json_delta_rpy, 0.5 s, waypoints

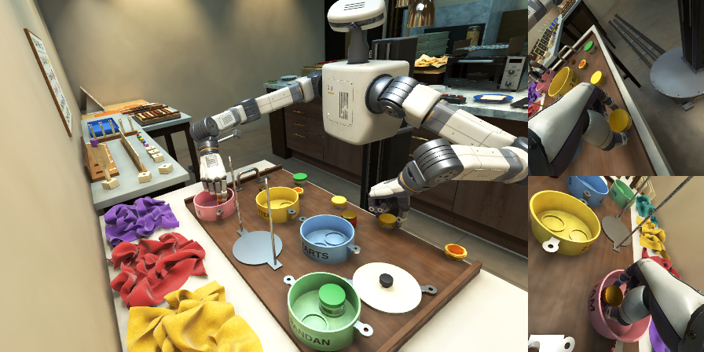R 629 80 54, 0 0 -100, 13 99 0, 21, tips 15 21 124, 15 72 126, 6 44 68, -10 41 61, -22 40 55. L 272 409 38, 0 1 -100, -18 98 1, 26, tips 15 -18 124, 15 -74 126, 6 -43 74, -10 -40 66, -22 -39 59. Base. Camera 768 867 488, -31 -85 -43, -92 38 -10

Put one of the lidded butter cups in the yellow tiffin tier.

{"right": {"position": {"x": 0.1, "y": 0.4, "z": -0.2}, "grip": 0.07, "thumb": {"thumb_x": 0.5, "thumb_y": 5.1, "thumb_z": -0.6}, "index": {"index_x": 0.9, "index_y": -5.4, "index_z": -0.8}, "middle": {"middle_x": 0.0, "middle_y": 0.0, "middle_z": 0.3}, "ring": {"ring_x": -0.1, "ring_y": -0.8, "ring_z": 0.7}, "little": {"little_x": 0.2, "little_y": -0.3, "little_z": 0.2}}, "left": {"position": {"x": 15.7, "y": -13.5, "z": 54.0}, "rotation": {"roll": -0.6, "pitch": 0.4, "yaw": -0.6}, "grip": 0.10, "thumb": {"thumb_x": 0.5, "thumb_y": -6.2, "thumb_z": -1.0}, "index": {"index_x": 0.8, "index_y": 6.7, "index_z": -1.2}, "middle": {"middle_x": 0.0, "middle_y": -0.1, "middle_z": -5.7}, "ring": {"ring_x": 0.0, "ring_y": 0.0, "ring_z": -4.6}, "little": {"little_x": 0.8, "little_y": -0.5, "little_z": -3.4}}, "base": {"forward": 0.1, "left": -0.6, "turn_left": 0.0}}
